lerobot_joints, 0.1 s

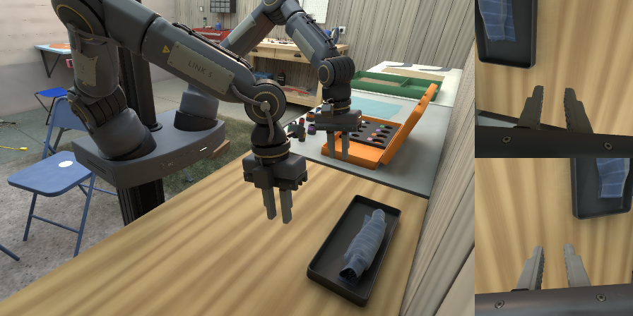R joints 1 46 17 81 -43 53 -57, 596 -144 935, 22 1 -98, 98 2 22, 24. L joints 4 42 14 84 -41 51 -59, 588 184 936, 22 0 -98, -98 -2 -22, 24. Torso joints 520. Base. Camera 801 -538 1293, -55 69 -47, 78 63 2
{"right_j1.pos": 0.9, "right_j2.pos": 45.8, "right_j3.pos": 16.8, "right_j4.pos": 80.7, "right_j5.pos": -43.2, "right_j6.pos": 53.0, "right_j7.pos": -57.3, "right_grip.pos": 22, "left_j1.pos": 3.7, "left_j2.pos": 42.3, "left_j3.pos": 14.3, "left_j4.pos": 83.7, "left_j5.pos": -41.0, "left_j6.pos": 51.1, "left_j7.pos": -59.4, "left_grip.pos": 22, "t1.pos": 520.1, "forward.pos": 0.0, "left.pos": 0.0, "turn_left.pos": 0.0}

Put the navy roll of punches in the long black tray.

{"right_j1.pos": 1.7, "right_j2.pos": 43.6, "right_j3.pos": 17.0, "right_j4.pos": 83.5, "right_j5.pos": -42.7, "right_j6.pos": 52.8, "right_j7.pos": -57.5, "right_grip.pos": 22, "left_j1.pos": 4.4, "left_j2.pos": 40.1, "left_j3.pos": 14.5, "left_j4.pos": 86.1, "left_j5.pos": -40.6, "left_j6.pos": 51.0, "left_j7.pos": -59.7, "left_grip.pos": 22, "t1.pos": 520.1, "forward.pos": -0.1, "left.pos": 0.0, "turn_left.pos": 0.0}
